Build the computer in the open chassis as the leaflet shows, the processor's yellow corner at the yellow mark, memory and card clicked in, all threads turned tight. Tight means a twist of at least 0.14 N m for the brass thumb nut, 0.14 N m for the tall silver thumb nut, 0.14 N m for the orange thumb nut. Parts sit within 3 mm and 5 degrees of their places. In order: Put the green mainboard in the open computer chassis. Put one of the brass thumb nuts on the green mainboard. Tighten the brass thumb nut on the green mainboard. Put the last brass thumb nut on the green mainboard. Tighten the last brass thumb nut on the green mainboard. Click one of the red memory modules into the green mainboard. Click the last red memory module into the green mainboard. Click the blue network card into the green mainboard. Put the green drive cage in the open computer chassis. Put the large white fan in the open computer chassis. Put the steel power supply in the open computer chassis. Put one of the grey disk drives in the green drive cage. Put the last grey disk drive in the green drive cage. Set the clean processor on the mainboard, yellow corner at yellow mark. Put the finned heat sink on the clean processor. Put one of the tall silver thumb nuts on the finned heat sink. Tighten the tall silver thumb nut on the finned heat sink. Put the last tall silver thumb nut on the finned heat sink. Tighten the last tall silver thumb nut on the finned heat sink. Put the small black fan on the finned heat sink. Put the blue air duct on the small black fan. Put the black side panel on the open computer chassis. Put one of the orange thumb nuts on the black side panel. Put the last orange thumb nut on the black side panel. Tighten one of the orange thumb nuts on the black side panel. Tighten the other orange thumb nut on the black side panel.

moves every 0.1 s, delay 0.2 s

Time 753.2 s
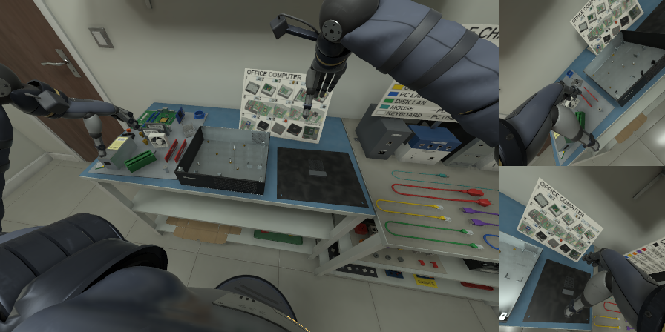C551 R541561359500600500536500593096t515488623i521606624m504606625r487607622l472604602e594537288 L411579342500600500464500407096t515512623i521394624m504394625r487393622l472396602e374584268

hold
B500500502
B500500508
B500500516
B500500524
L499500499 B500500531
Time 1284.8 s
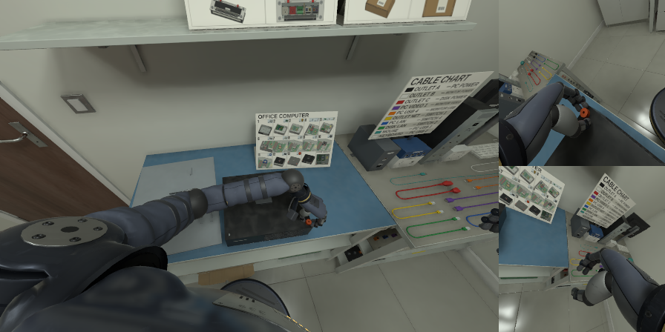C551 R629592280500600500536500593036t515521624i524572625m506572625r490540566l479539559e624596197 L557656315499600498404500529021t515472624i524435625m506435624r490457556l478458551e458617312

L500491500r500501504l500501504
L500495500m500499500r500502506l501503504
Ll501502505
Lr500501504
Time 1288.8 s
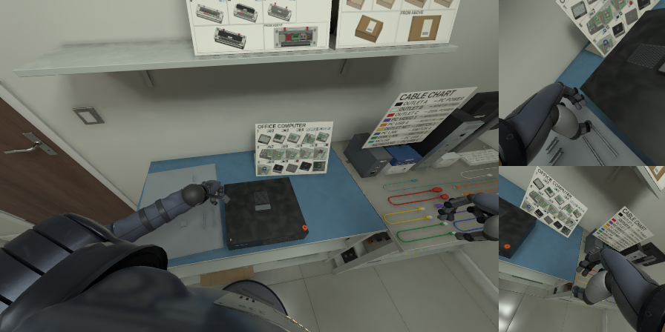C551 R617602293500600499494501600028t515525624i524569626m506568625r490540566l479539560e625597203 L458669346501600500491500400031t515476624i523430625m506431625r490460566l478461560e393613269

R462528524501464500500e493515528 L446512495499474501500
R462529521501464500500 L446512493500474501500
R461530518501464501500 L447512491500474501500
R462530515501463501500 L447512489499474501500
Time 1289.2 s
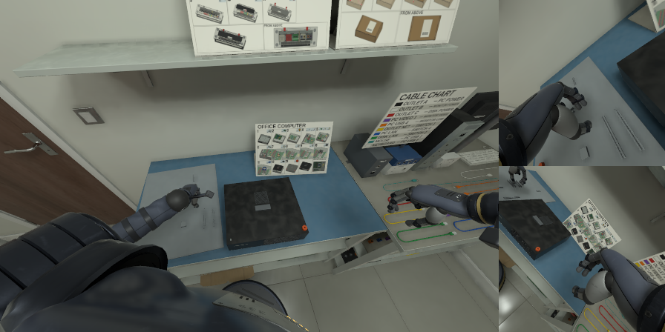C551 R601615303501600500445501583028t515525624i524569626m506568625r490540566l479539560e622603215 L435674344501600500530500404031t515476624i523430625m506431625r490460566l478461560e391612258

R463530512500462500500 L448512487499474501500
R464530510500463500500 L449512485500473501500e505503480
R466530507500463500500 L449512482500473501500
R469530505501463500500 L450512481500473501500
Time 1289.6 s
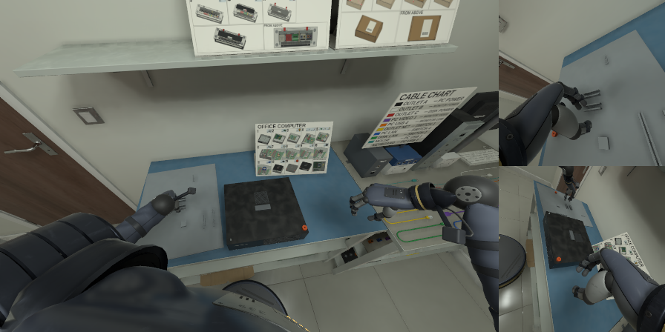C551 R585628308500600500409500541028t515525624i524569626m506568625r490540566l479539560e617608230 L412679338500600500564500423031t515476624i523430625m506431625r490460566l478461560e392613248

R471529505501462501500 L451513479499472500500
R472529504500462501500e485501533 L453513477499472500500
R475530504500463500500e488496533 L458512479500474501500
R477530505500463500500e491490534 L465511482500478501500
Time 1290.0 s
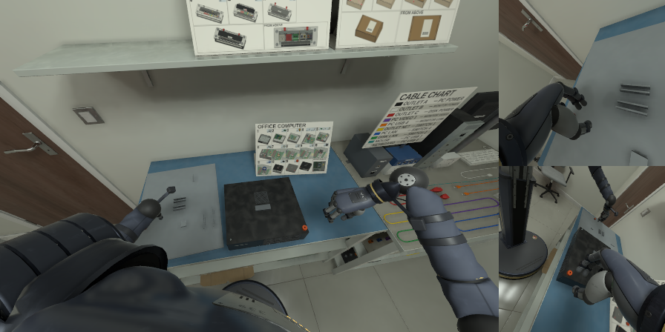C551 R572641311499600500401499485028t515525624i524569626m506568625r490540566l479539560e610610244 L391684329501600500590499456031t515476624i523430625m506431625r490460566l478461560e396615241

R478530506500463500500e491485537 L476509487499484501500
R481529506501464500500e486487536 L485507491499490501500
R484526506501467500500e484489533 L493504496
R486522506500472500500e483491528 L498501499500499500500
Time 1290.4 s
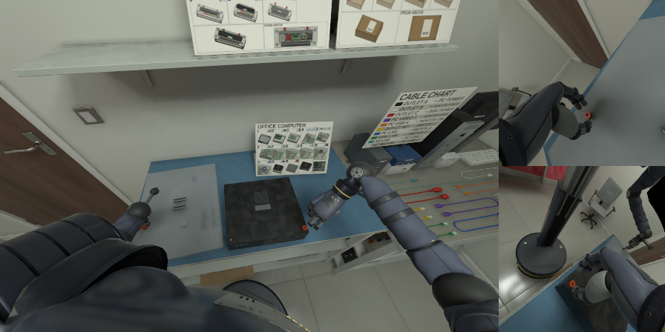C551 R562654313500600500424500435028t515525624i524569626m506568625r490540566l479539560e605605259 L379688323500600499598500480031t515476624i523430625m506431625r490460566l478461560e399617240

R491515504500481500500e485495520
R494509503500488500500e491495512
R497504501500494500500e496496507
hold
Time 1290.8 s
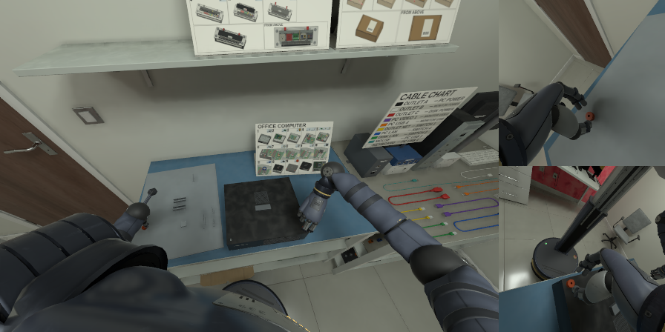C551 R558661315500600500448500415028t515525624i524569626m506568625r490540566l479539560e599602268 L379688323500600499598500481031t515476624i523430625m506431625r490460566l478461560e399617240

hold
hold
L500502500
L500505500
L500510499501500500500
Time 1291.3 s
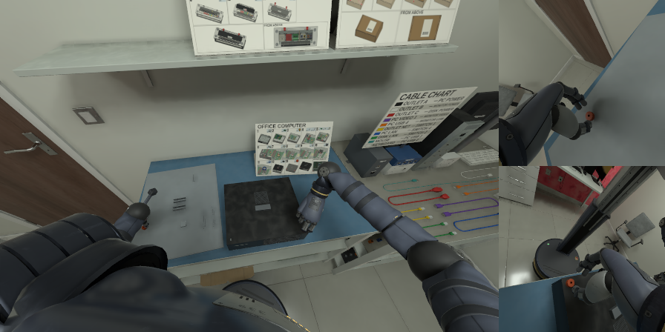C551 R557662315500600500449500414028t515525624i524569626m506568625r490540566l479539560e599602269 L379689323500600499598500481031t515476624i523430625m506431625r490460566l478461560e399617240

L500512500
L500511499
L501508500e500501503
hold
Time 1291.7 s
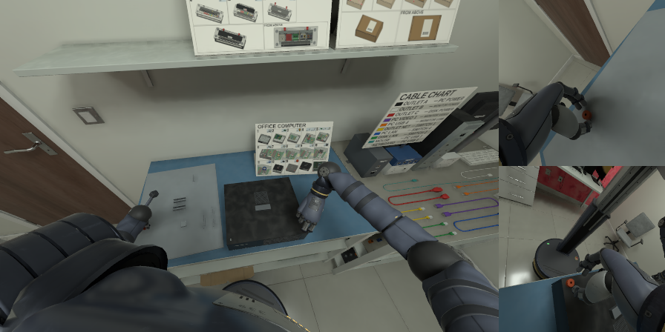C551 R557662315500600500449500414028t515525624i524569626m506568625r490540566l479539560e599602269 L378693323500600500598500481031t515476624i523430625m506431625r490460566l478461560e401619241

L500501500
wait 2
Lt500497500i500503500m500504500
Lt500490500i500510500m500505500
hold
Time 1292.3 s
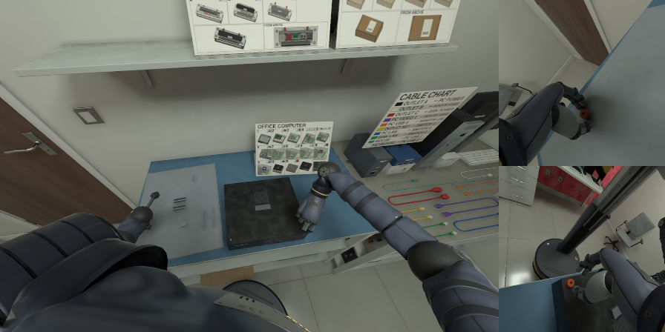C551 R557661315500600500449500414028t515525624i524569626m506568625r490540566l479539560e599602269 L379694323500600500598500481031t515476624i523430625m506431625r490460566l478461560e401619241

Lt500497500i500505500m500505500
Lt500498500i500502500m500505500
Lt501489496i499506498m500505498r500500499l500500499
Lt502478492i498511496m500508496r500500497l501500497
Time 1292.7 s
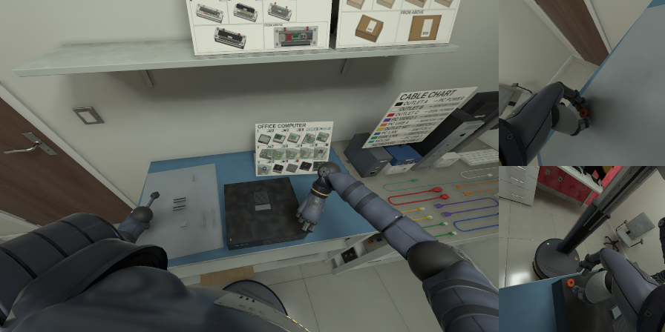C551 R557661315500600500449500414028t515525624i524569626m506568625r490540566l479539560e599602269 L379694323500600500598500481016t515469624i523438625m506437625r490460566l478461560e401619241

L500499500
L500497500t502479492i498512496m499509496r500500497l501499497
L501495500r500500497l501499497
L504491501500501500500t502479492i498514495m499511495
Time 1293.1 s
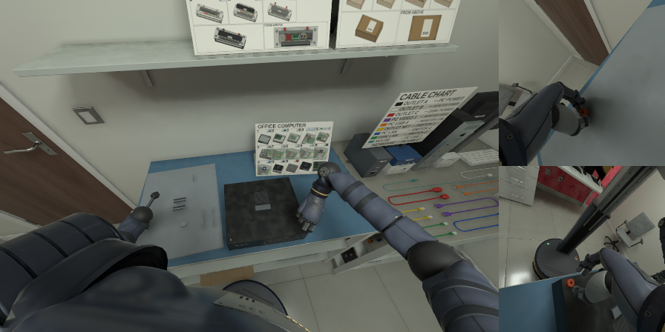C551 R557661315500600500449500414028t515525624i524569626m506568625r490540566l479539560e599602269 L379694323500600500598500481011t515465623i523440625m506439624r490460563l479461557e401619241

L510487502500503500500r500500497l500500498
L520484504500507500500t502480493i498513496m500509496l500500498
L530484505500511500500t501482493i499511496m501508497r500499497l500500498
L540485506500515500500t501483494m501507497l500499498e497497498
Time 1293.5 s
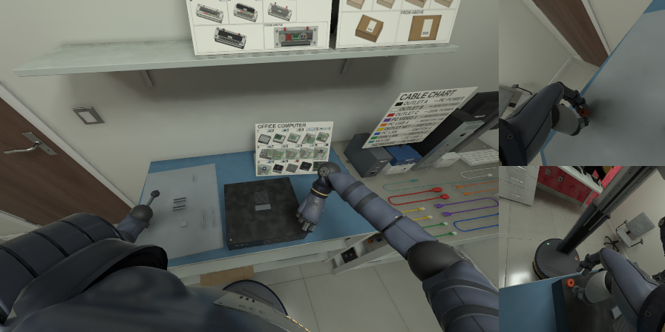C551 R557661315500600500449500414028t515525624i524569626m506568625r490540566l479539560e599602269 L382690323500600500597500478010t515465623i523440625m505440624r490460560l479460554e400618240

L547488506500517500500t501486495i499509497m500506498r500499498e498498500
L550489505500518500500t501487495i498508497r499499498l500499499e500500501
L551490502500518499500t501488496m500505498l500499499e501501501
L551490499500518499500t501489497i498507498r499499499e501501501
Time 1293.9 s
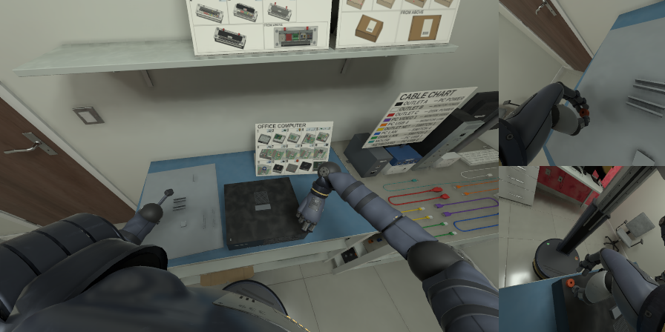C551 R557661315500600500449500414028t515525624i524569626m506568625r490540566l479539560e599602269 L400684326499600500590501456011t515465623i524441625m506440625r490459557l479459552e399617239

L551490497500518500500t501487496r500498499e501501502
L551489495500518500500i498508497e502502503
L551489493500519499500e502502503
L550489491500519499500t501488496i499507497e502502503
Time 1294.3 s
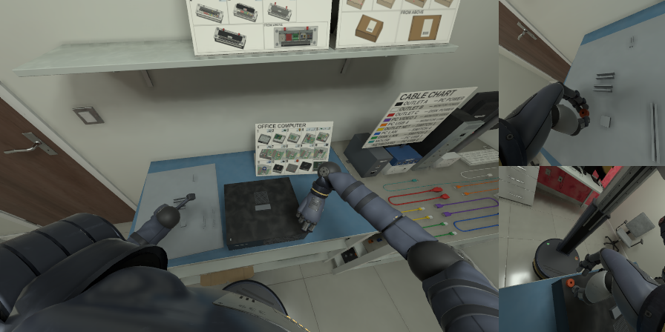C551 R557661315500600500449500414028t515525624i524569626m506568625r490540566l479539560e599602269 L422679325499600500575501434011t515466624i524440625m506440625r490457556l478458551e400618240

L549489489500519500500e502503504
L548489487500520500500
L548489485500520499500t501486495i498508497
L548488482500521499500t501485495i498509497m499506497
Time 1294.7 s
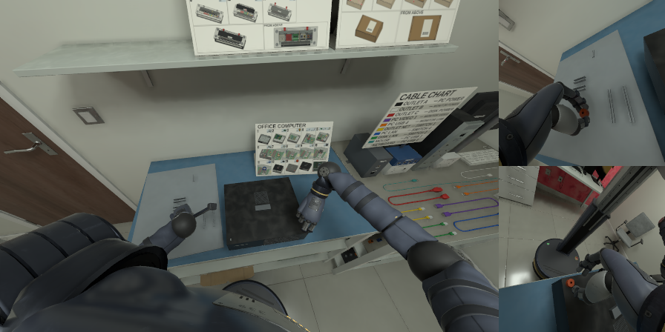C551 R557662315500600500449500414028t515525624i524569626m506568625r490540566l479539560e599602269 L444674321499600500553501415011t515466624i524441625m506440625r490457556l478458551e401619241

L547489480499521499500t501484495e504504506
L546491479499521500500t502483494m500507497e504505508
L543493479500521500500t502482494i498510497m500508497e505505507
L538498479500520499500t502483494
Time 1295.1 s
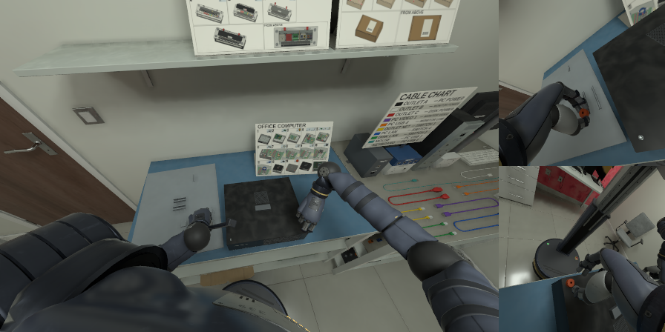C551 R557662315500600500449500414028t515525624i524569626m506568625r490540566l479539560e599602269 L465669314499600500524500403011t515466624i524441625m505440624r490457556l478458551e404622244

L531501482500517499500
R500500500 L521503487500512499500t501485495m500507497
L513504492500507499500t501487496i499509497m500506498
L506504496499503500500t501489496i499508497m500505498
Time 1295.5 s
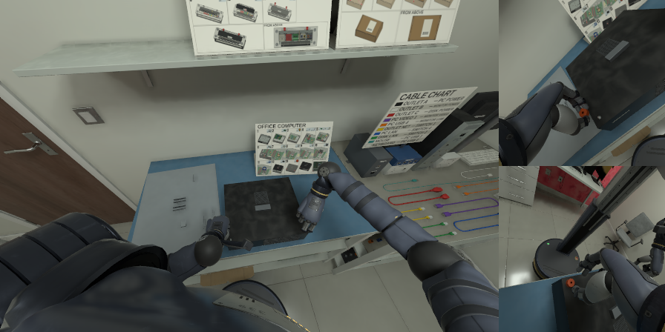C551 R557662315500600500449500414028t515525624i524569626m506568625r490540566l479539560e599602269 L480668305500600501497501400011t515465624i523440625m506440625r490457556l478458551e406623245

R500500500 Lt501489497
Lt501491497i498507498m500504498
Li499506498
hold
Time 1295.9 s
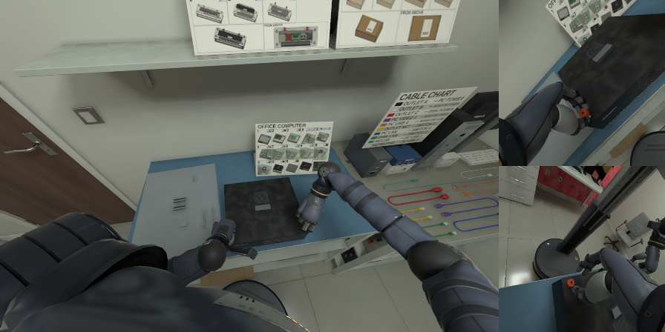C551 R557662315500600500449500414028t515525624i524569626m506568625r490540566l479539560e599602269 L482670304500600500492500400011t515466624i524441625m506440625r490457556l478458551e407624245

Li499506498
Lt501488497i498507498
Lt501487496m500504498
Li498508497m500505498
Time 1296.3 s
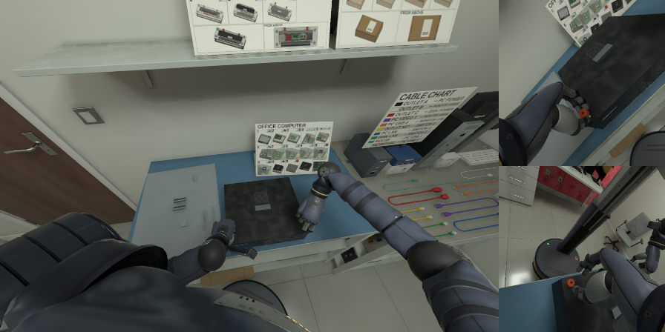C551 R557662315500600500449500414028t515525624i524569626m506568625r490540566l479539560e599602269 L482670304500600500492500400011t515467624i524441625m506440624r490457556l478458551e406624245

Lt501488496
Lt501490497i499507498m500504499
L500501500i499507498
L500502499
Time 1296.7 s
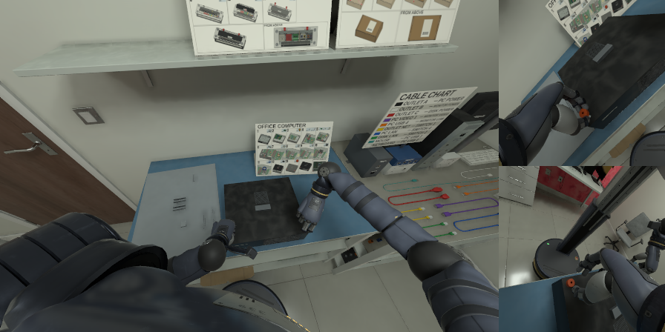C551 R557662315500600500449500414028t515525624i524569626m506568625r490540566l479539560e599602269 L482670304500600500492500400011t515466624i523441625m506440624r490457556l478458551e406624245

L500504499500501499500t501491497
L500505499t501492498i499506498m500503499
L499505500t501493498
L500505500i499505498
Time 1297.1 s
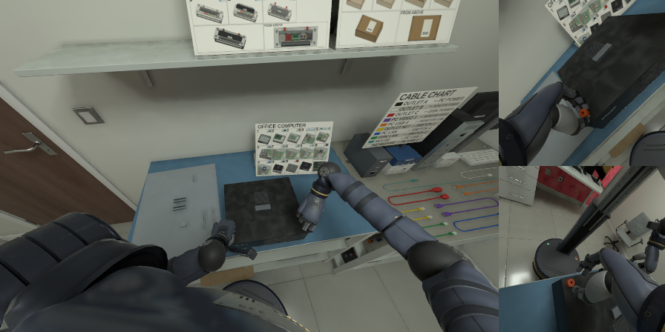C551 R557662315500600500449500414028t515525624i524569626m506568625r490540566l479539560e599602269 L482671303501600500491500400011t515466624i524441625m506440625r490457556l478458551e406623245

L500504500t501493498m500502499
L500502500
Lt501491498
L500501500t501489497i499506498m500503499
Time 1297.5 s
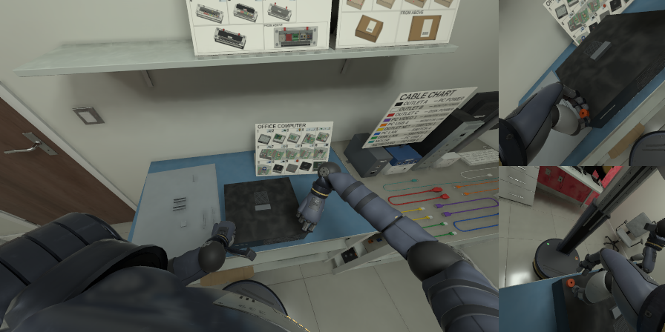C551 R557662315500600500449500414028t515525624i524569626m506568625r490540566l479539560e599602269 L482673304501600500491500400012t515467624i524441625m506440625r490457556l478458551e406623245

Lt501488497
hold
Lt501489497
Lt501490497
Lt501492497i499505498m500502499
Lt501493498i499505499
L500501500500502500500t501491497r500500501
L500501500500512500500t502484495i498508497m500505498r500501501l500500501
L499501500500525500500t503478492i497512495m500508497e470482530
L499501501500535500500t502479493
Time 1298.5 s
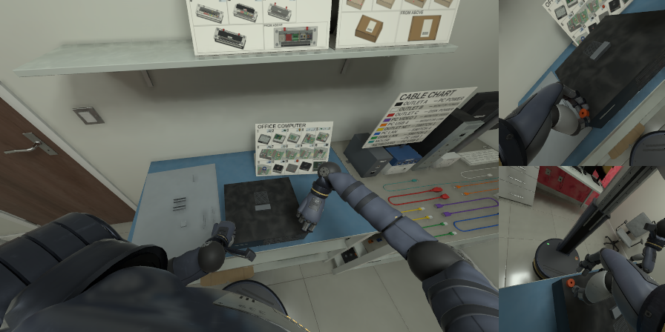C551 R557662315500600500449500414028t515525624i524569626m506568625r490540566l479539560e598602269 L482673304500600500484500401011t515467624i524442625m506440624r490457556l478458551e403622247

L499501501500542500500r500499499
L499501501500545500500t502479492l500500499
L499501501500542500500t501481493i498511496m500506497
L499501501499526500500t501482494i499510497m500506498
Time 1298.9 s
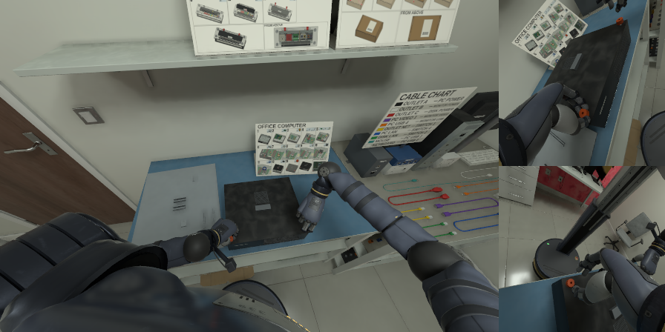C551 R558662315500600500449500414028t515525624i524569626m506568625r490540566l479539560e599602269 L482673303500600500432500427010t515466624i523442625m506441624r490457556l478458551e388608268

Lt501484494i499509497m500505498
L499501501500502499500t500484495
Lt500486496i498508497m500504499
Lt500488496m500503499
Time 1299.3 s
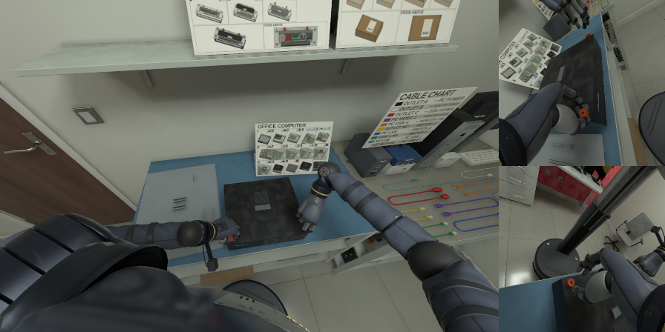C551 R557662315500600500449500414028t515525624i524569626m506568625r490540566l479539560e599602269 L482673303500600500417500444010t516466624i524442625m506440624r490457556l478458551e385602277

Ri500498500 Lt500491497i498506498m500503499
Rt501506499i499495499m500497499r500500499l500500499 Lt500497499i500502499m500501499
Rt500502500i500498500m500498500r499500500l500499500 L500501501500502501500t500501500i500499500m500499500
R500503500t501507499i499496499m500496499r500500499l500500499 L500500501500512501500t500502500i500498500m500498500
R500507500t500499500i500501500m500501500r500500501l501500500 L500499501500523500500t500503500i500497500m500497500
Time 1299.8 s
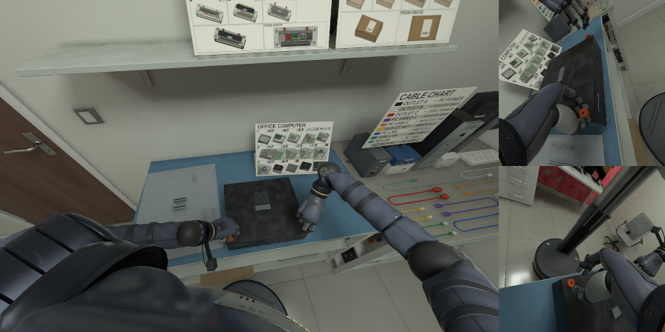C551 R557662315500600500449500414023t515528624i524566625m506567625r490540566l479539559e599602269 L482673304501600500417500445012t516467624i524441625m506440625r490457556l478458551e385602277

R499508501m500501500 L500498502500528500500t500504500i500496500m500495500
R499508501t499497501 L501497502500527500500t499504500i500494500m500495500r500502504l501502504
R500508500 L501497501500517499500i500496500m500497500r500501503l500501503
R500507499 Lm500499501r500502507l501502506
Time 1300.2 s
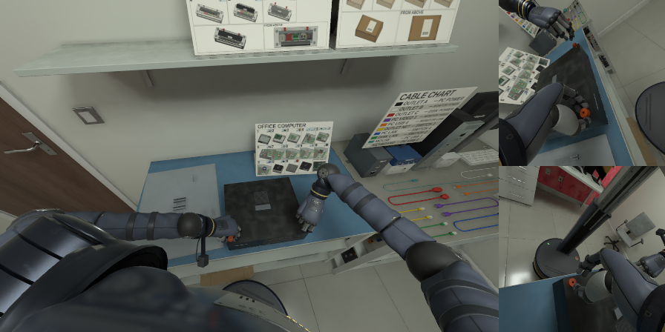C551 R557664315500600500449499414023t515529624i523566625m506566625r490540566l479539559e598603269 L482672304499600500403500475020t516471624i524437625m506436625r490457556l478458551e385594290

R499507499 Lr500501504
R499507499 L500500499r500500504l500500503
R500507500 L500500500500501500500r500500502l500500502
R500508500 Li499500500r500500502
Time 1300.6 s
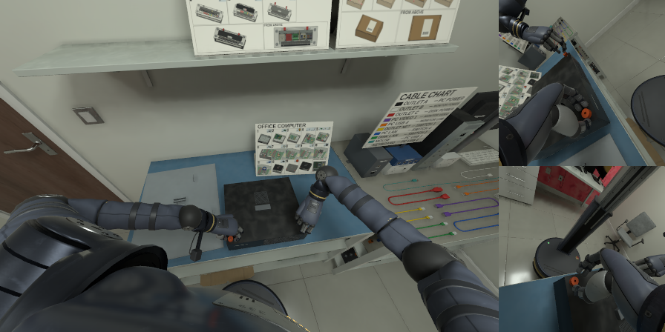C551 R557668315500600500449500414024t515528625i523566625m506566625r490540566l479539559e596604269 L482672304500600500401501485024t515473624i524433625m506434626r490459563l478461557e385593292

R500508500
R500507500 Lr500500502l501500501
R500504500 L500500499r500501501
Lr500501501
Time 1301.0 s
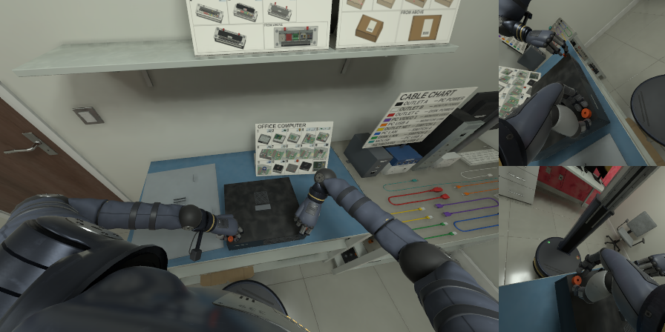C551 R557671315500600499449499414024t515528625i523566625m506566625r490540566l479539559e595605269 L482672304500600500401500486024t515473624i523433625m506434626r490459565l478461558e385592292

hold
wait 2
Rt500506500i500496500m500496500 Lt500496500i500505500m500505500
R500500500 L501500499
Rt500506500i500495500m500495500 Lt500496500i500505500m501506500
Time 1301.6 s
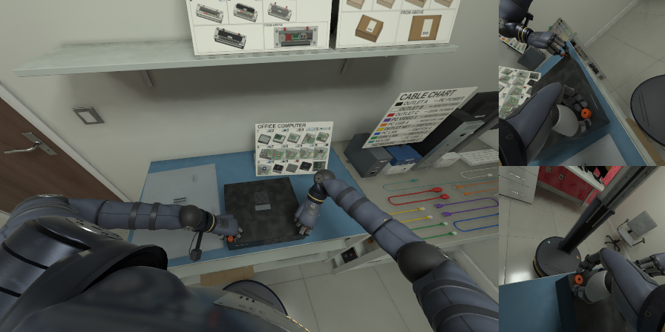C551 R557672315500600500449500414023t515528625i524566625m506566625r490540566l479539559e595605269 L482672304500600500401500486024t515473624i523434625m506434626r490460566l479461559e385593292

R499500500500502500500t500502499i501500500m500501500 L500500500499502500500t500499500i500504500
R499500500500515500500t501508497i500498499m500498499r500500499l500500499 L500500500499515500500t501491498i500504499m500504498r500500499
R500500500500529500500t502515495i499495498m500495498r500500497l500500497 L500500500500529500500t502479492i499509496m499509495r500500497l500500498
R501500499500535500500t502517495i499494498m500494498 L500500500500535501500t503475490i498511495m499511494
